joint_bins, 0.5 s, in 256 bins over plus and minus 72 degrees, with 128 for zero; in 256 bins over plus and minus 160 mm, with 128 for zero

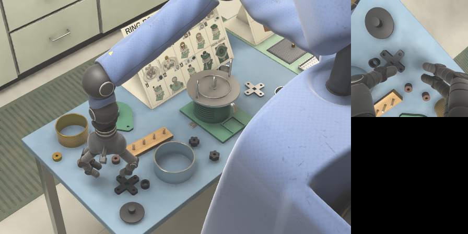R joints 87 6 -116 96 -64 -6 131, 651 121 50, 0 1 -100, 67 74 0, 57, tips 0 -40 166, 15 39 167, -15 39 167. Torso joints 822. Base. Camera -312 582 1360, 57 -41 -71, -58 -82 1

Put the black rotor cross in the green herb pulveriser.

127 128 127 128 129 127 128 95 128 128 128 128 128 128 128 128 128 129 128 128 128
